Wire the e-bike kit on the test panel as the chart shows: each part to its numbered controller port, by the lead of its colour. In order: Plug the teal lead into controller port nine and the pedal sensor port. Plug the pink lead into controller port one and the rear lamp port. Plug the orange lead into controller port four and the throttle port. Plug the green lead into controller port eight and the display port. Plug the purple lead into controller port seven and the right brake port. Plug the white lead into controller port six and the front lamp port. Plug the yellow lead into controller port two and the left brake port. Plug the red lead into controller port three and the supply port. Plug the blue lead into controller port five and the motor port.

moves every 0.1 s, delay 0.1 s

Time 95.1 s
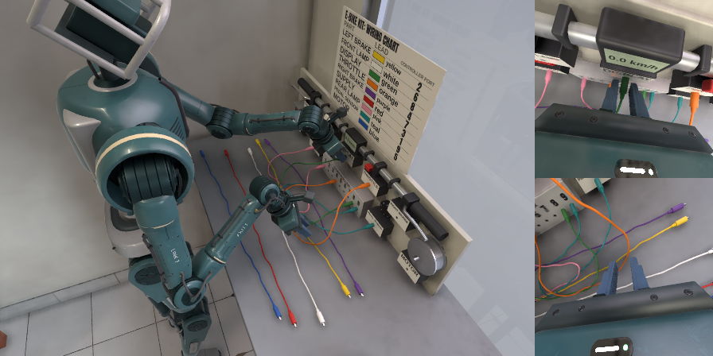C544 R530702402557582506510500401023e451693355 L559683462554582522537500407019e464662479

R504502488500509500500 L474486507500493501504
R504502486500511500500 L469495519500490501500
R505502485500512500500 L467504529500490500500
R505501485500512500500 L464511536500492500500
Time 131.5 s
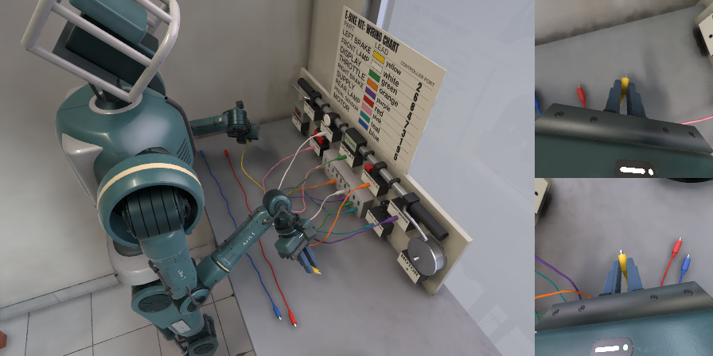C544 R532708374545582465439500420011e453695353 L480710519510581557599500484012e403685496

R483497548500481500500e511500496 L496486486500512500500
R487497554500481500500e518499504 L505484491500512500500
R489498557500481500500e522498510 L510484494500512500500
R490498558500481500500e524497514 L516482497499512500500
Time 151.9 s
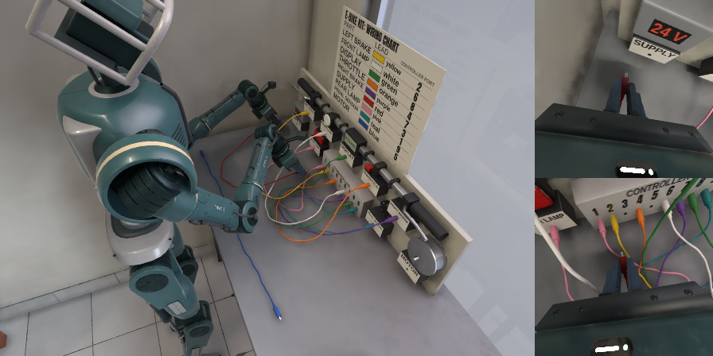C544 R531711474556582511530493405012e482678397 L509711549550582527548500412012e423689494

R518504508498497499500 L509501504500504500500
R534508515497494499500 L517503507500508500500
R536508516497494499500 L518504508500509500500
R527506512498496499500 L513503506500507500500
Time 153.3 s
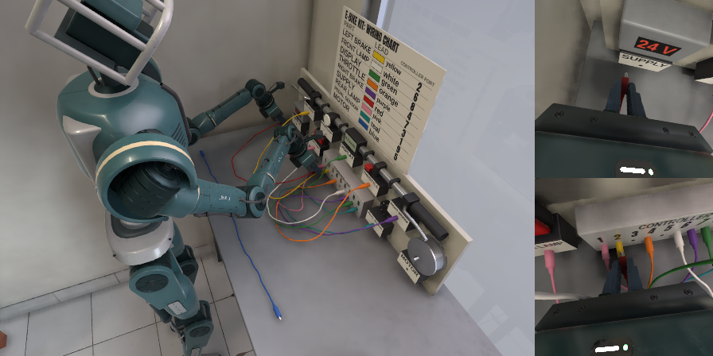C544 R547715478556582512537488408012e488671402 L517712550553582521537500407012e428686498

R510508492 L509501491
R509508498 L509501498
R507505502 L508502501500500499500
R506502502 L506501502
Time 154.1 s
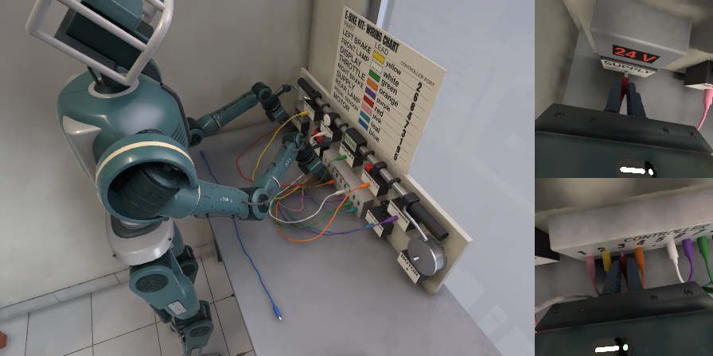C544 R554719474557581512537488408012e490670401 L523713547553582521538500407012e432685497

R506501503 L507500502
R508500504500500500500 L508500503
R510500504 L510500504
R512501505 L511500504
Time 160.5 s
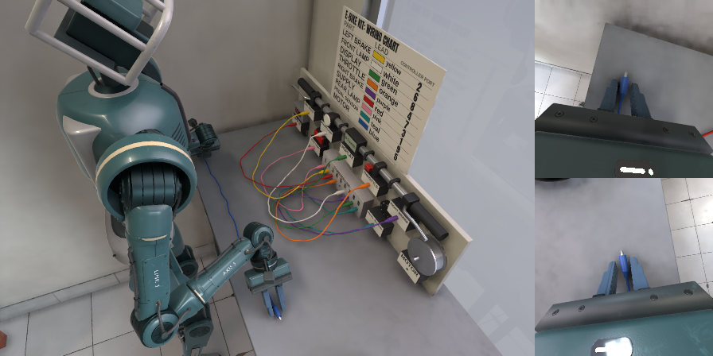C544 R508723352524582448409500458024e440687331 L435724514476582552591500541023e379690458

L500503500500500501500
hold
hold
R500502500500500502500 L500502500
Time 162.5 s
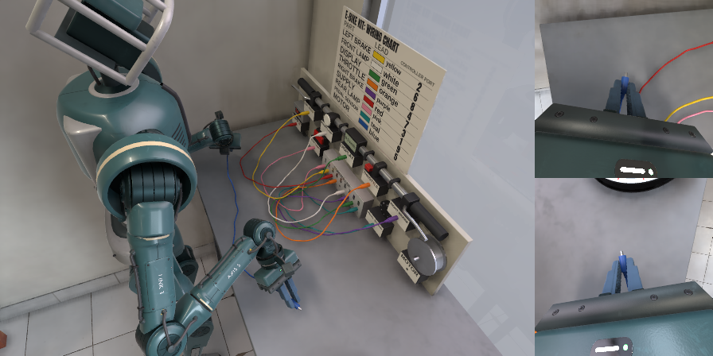C544 R521711353542582461433499426012e447681321 L465711506501581558600501497012e393695468

R532494493501485501500 L543495469499519499500e525502511
R528495494501485500500 L533495464499519499500e518500514
R527495495501484500500 L524495461499520500500e513500512
R527496496501484500500 L519496459499520500500e510499510
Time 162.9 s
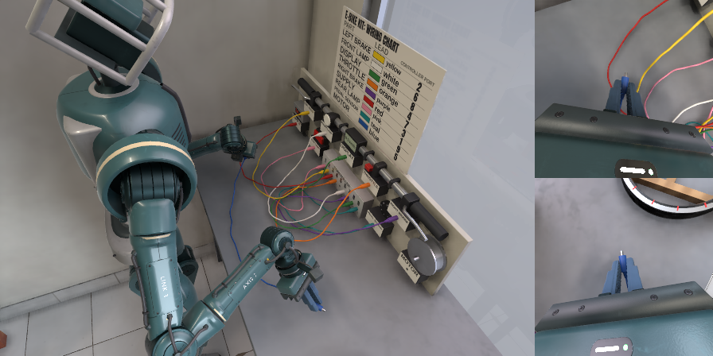C544 R534708350549582472451499413012e454676314 L481709492517582555595500470012e404695474

R528498497501484500500 L518496459499519500500e512499508
R529499498500484500500 L519496460499519500500e514499505
R529499500500484500500 L520496462499519500500e515499499
R530498502501484499500 L528496465499520499500
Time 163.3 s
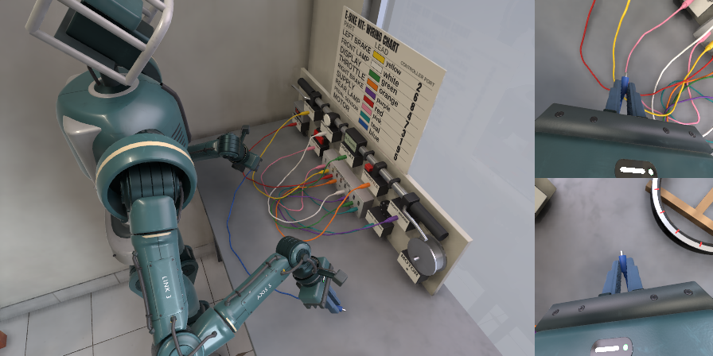C544 R546707350554583484473499404012e460670309 L489707475531582547583500444012e410695477

R531499504501484499500 L537497470499519499500
R533501507501484500500 L545499475497519498500
R535502510500484500500 L550501479495519496500
R537503513500484500500 L553503487492517494500
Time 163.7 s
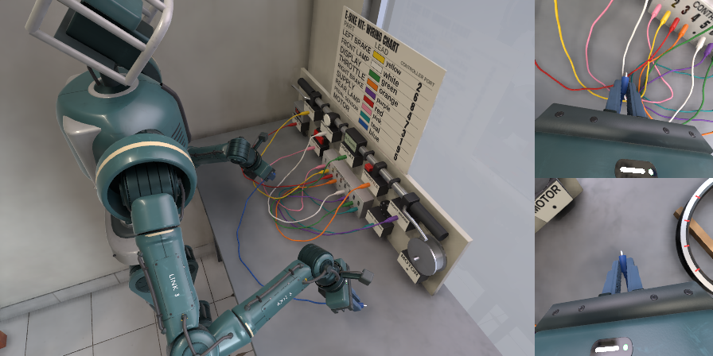C544 R559707352556583498496500400012e467666308 L506706463545582535564497424012e419693475

R538504517501484500500 L556506494490515493500
R539505520501484500500 L557508501488513493500e523491513
R540506522500484500500 L556510507487511493500e523490515
R537506522500486500500 L552510512486508493500e521490515
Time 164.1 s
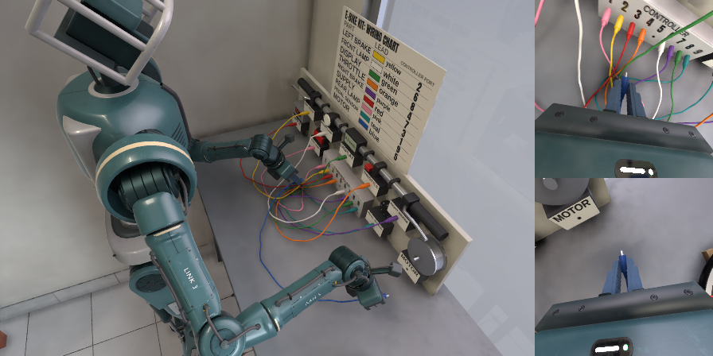C544 R576709359555583511519500402012e479666315 L529709461557581512546480414012e430690478

R532506520501487500500 L548510513486507493500
R526505516501490500500 L540507512488505494500
R519503511500492500500 L529505509491504496500
R510501506 L515503505495502497500
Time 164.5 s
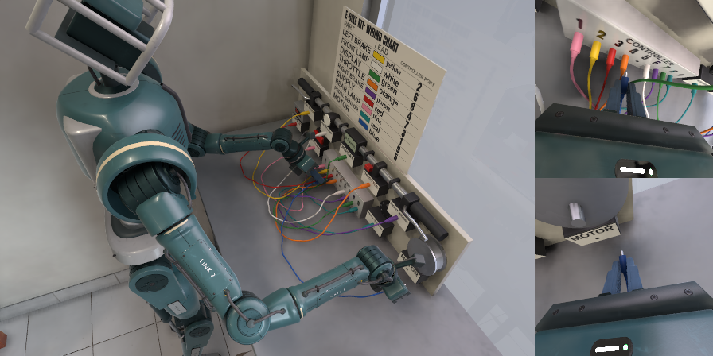C544 R589712366553583520535501406012e490667325 L548713466564576493536462415012e439685483

L505501503
hold
hold
hold
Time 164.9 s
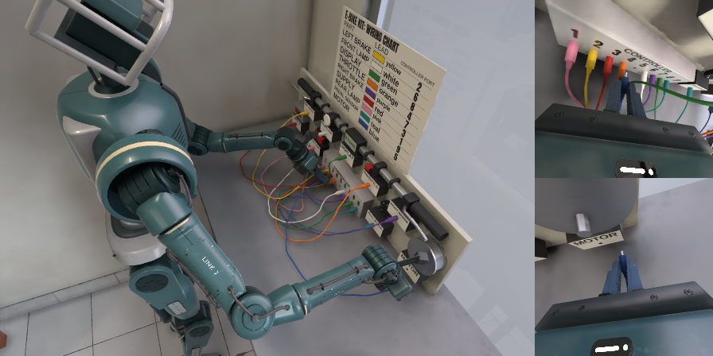C544 R590712367552583521537500407012e493667327 L550713466566575490534459415012e441684484

hold
R498500507500500499500 L504502494
R497500514 L508505488501500501500
R496500519500500499500 L510506486
R498499518 L510507488
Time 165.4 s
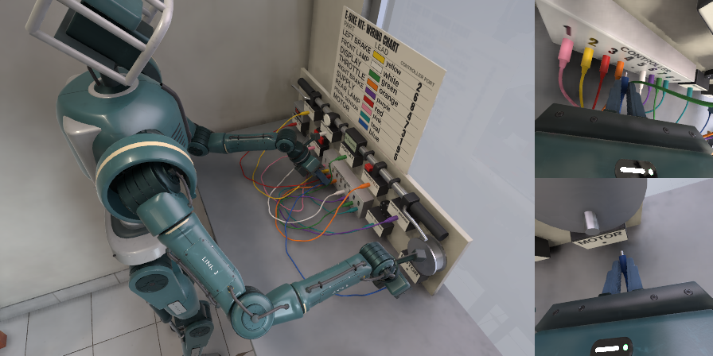C544 R590712369553582521537500407012e492667328 L551714465566575490534459416012e443684482

R501498515 L509508493
R505498510 L508507499
R506500506 L507505502
R506500503 L505502502
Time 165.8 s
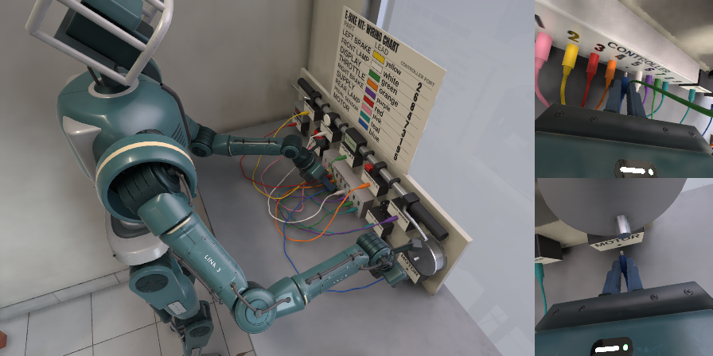C544 R590711375553582521537500407012e494668331 L555717461565575491534460415012e446682479

R505499502 L504500502
R504499502 L504500502
R505500502 L505500502
R506500502 L506500503
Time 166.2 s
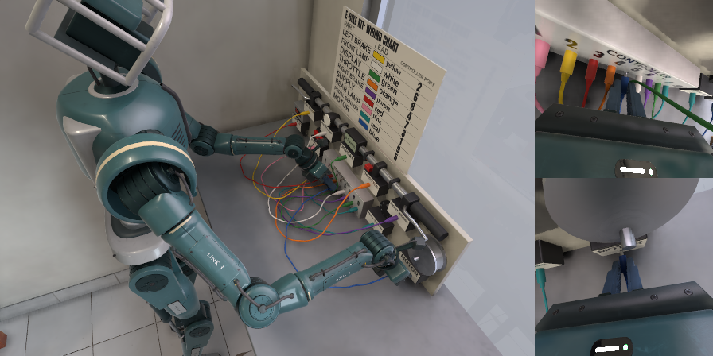C544 R592711376553582521537500407012e495668333 L557718462565575490534460415012e448681479

R507500503 L507500504
R508500504 L509500504
R510500504 L511500505
R511500505 L512500505
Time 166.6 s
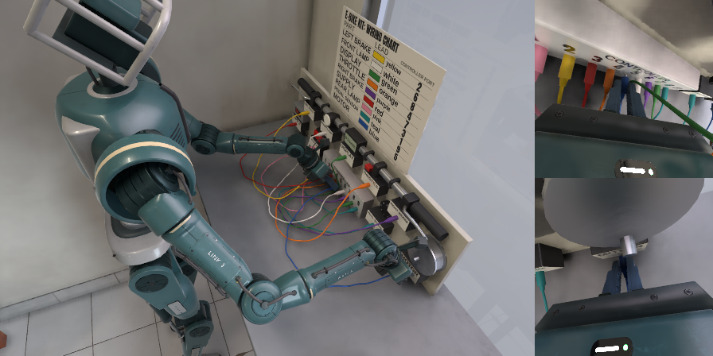C544 R593711377553583521537500407012e497668335 L559718462565576490534460415012e450679479

R510499504 L510500504
R508499504 L509500504
hold
hold
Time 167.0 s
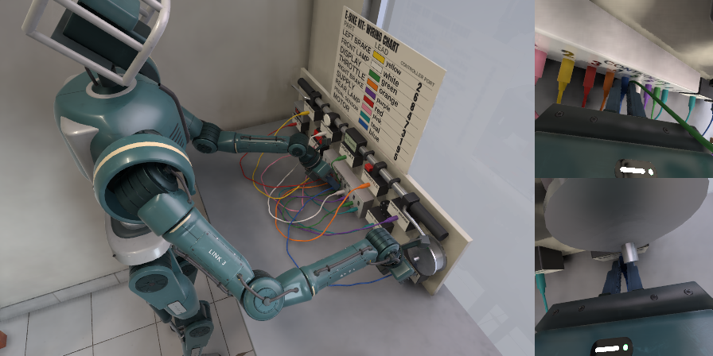C544 R594711377552583520537500407012e498667337 L560718463564576490534460415012e451678479

R505499503 L506500503
R503500502 L504500502
R501500501 L501500501
R499500500 L499500500
R498500500
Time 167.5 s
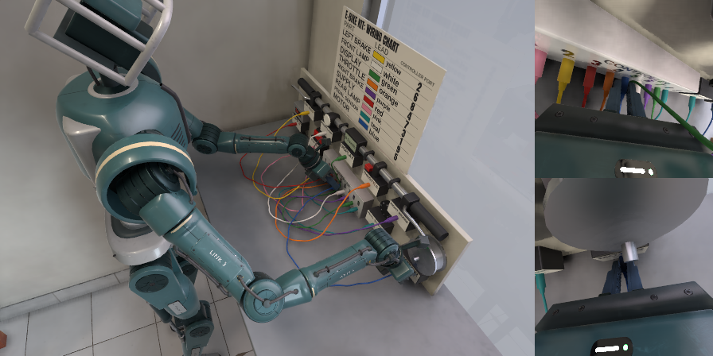C544 R594711377553582521537500407012e497668336 L560718463565576490534460415012e450679479

L499500500
hold
hold
R499499500500500500514 L499500501500500500515
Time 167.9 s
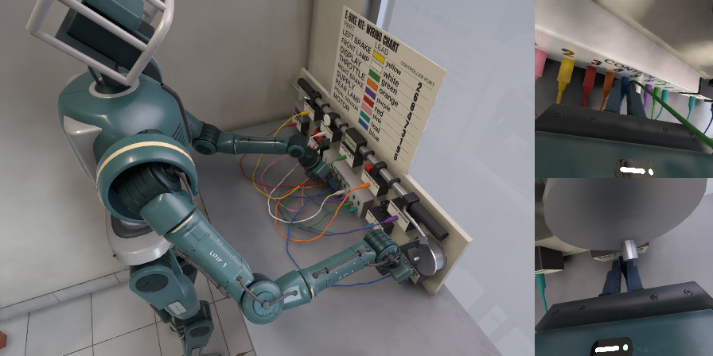C544 R594712377554582521537500407012e497668335 L560718463565575490534459415012e450679479

R499499501500500500508 L500500501500500500508
R500500501
R501500500 L500500502
R498496499 L495495501
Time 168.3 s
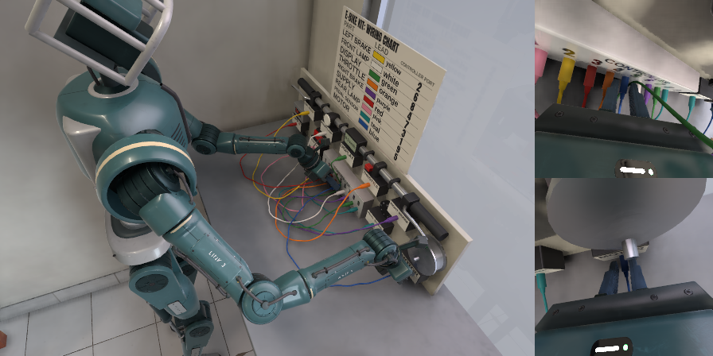C544 R594711377554582521537500407020e497668335 L559718463565575490534459415019e450679479

R493491497 L488489501
R488486495 L477482499503499501500
R484483493 L468480496506499502500
R477486488500501500500e486494474 L462482491511498504505
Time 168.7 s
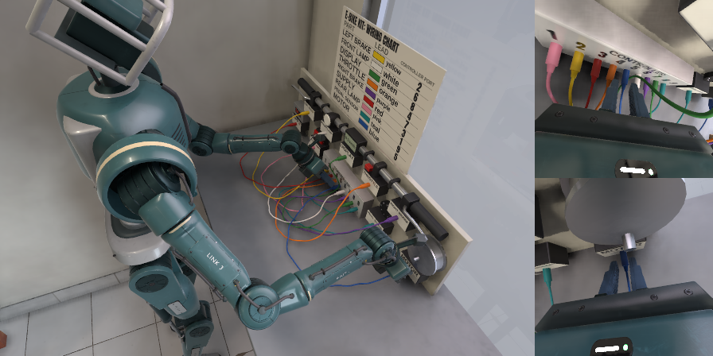C544 R591707376554582521537500407020e495668332 L553712463565576493535462414020e446682481

R470492484500502501505 L459486488515497506500
R466496482501503501500 L456486488516496507500e487507494
R464498481501504500500 L453486492516495507508e488507496
R464498480500504500500 L451485503514495507500
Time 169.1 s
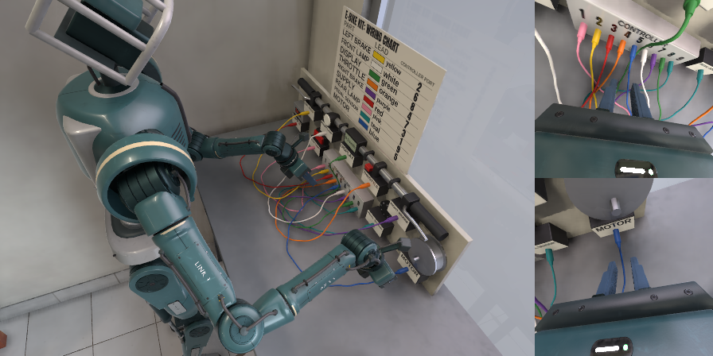C544 R578703370554582520534500406025e487665320 L535706459558581511541483411029e438686479

R464497480500504500509 L451484512511495506511
R465493480500505500500 L453483522507495504500
R466490479500505501516 L457484529505495503513
R468486478500506501500e475478475 L460485535503495502500
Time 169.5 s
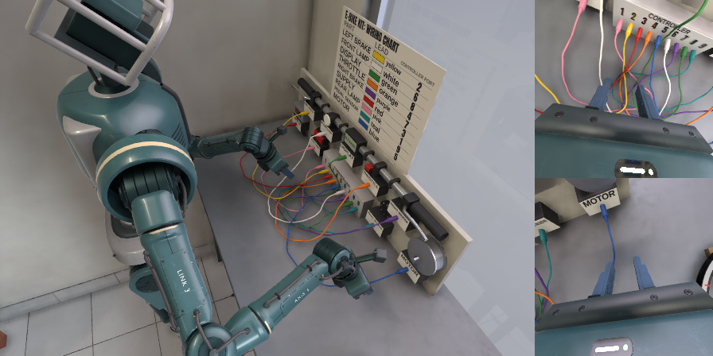C544 R564702363555582517529500404034e476660307 L517700463552582525547497412044e430690481

R471483478500506500520e475480479 L462486537501496501512
R475482480500506500500e476485484 L464487536500496500500
R479483483500505500512 L468488534500496500507
R484486486500505501500 L474490528500497501500
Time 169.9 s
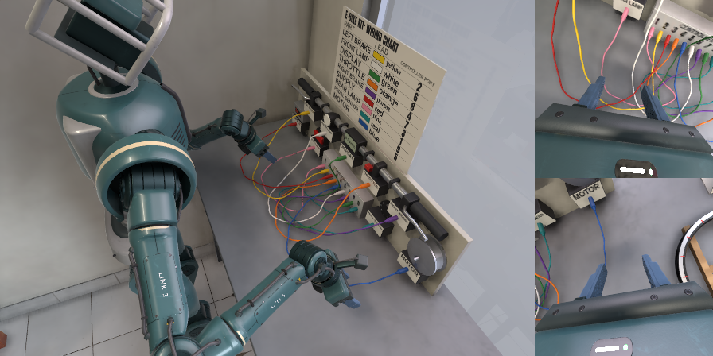C544 R551694354556582512521500402067e465652298 L499693479549582530553499415069e419691490

R488490489 L481493521500498501500
R494495494500502500500 L490496511
hold
hold
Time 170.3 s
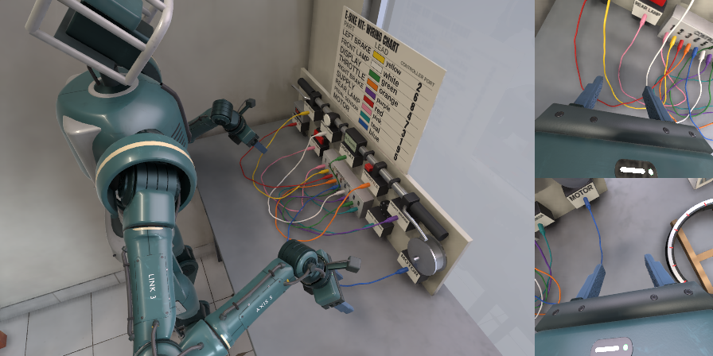C544 R546690351557582510517500402070e459651296 L492690487548582531555500417070e412691495

hold
hold
hold
hold
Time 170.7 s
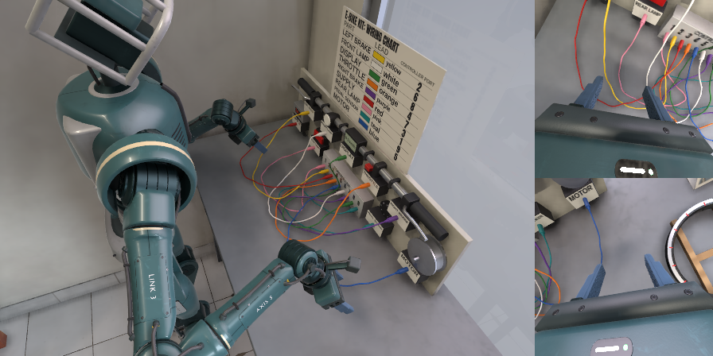C544 R547690351557582510517500401070e459651296 L492690486548582531555500417070e412691495

hold
hold
hold
hold
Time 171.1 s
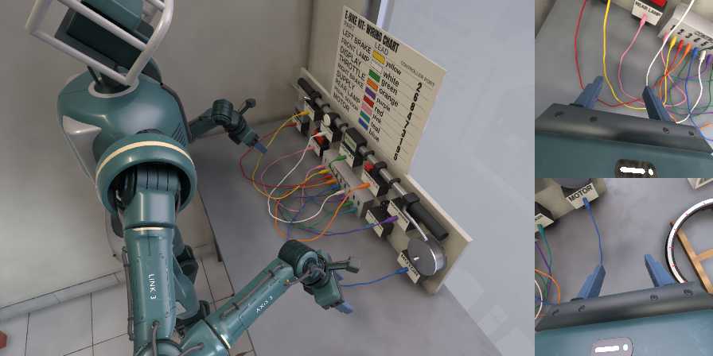C544 R547690351557582510517500401070e459651296 L492690486548582531555500417070e412691495

done
